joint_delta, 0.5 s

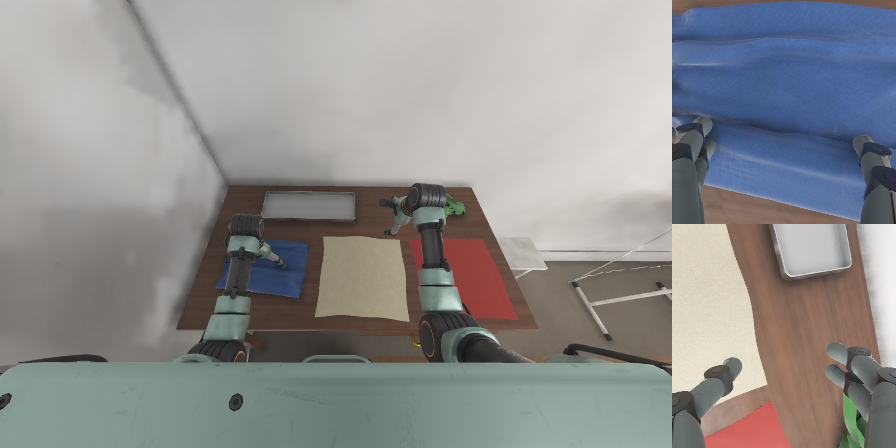R joints 17 -2 92 8 -87 12, 591 -173 927, 37 15 -91, 92 -21 34, 79, tips 0 -49 146, 12 47 147, -12 47 147. L joints 7 -1 93 -7 -100 89, 458 274 833, 0 10 -99, 0 -99 -10, 126, tips 0 75 145, 12 -75 147, -12 -74 147. Torso joints 807. Base. Head 0 55. Camera 126 24 1560, 57 -1 -82, 0 -100 2

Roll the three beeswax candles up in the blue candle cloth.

R500500500500500500501t500500500i500501500m500500500 L505501487501508501500i500501500m500501500 B500500500 E500500
